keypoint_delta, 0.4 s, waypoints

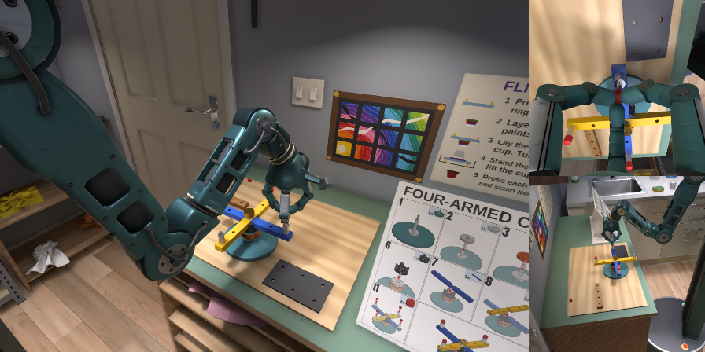R 47 407 520, 0 100 0, -93 1 -36, 9, tips 0 -11 136, 12 7 137, -11 7 137. Base. Camera 547, -1 50 87, 100 1 0

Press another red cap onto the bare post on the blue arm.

R500499496490500495508500501t500511492i483490485m517491486 B500500500
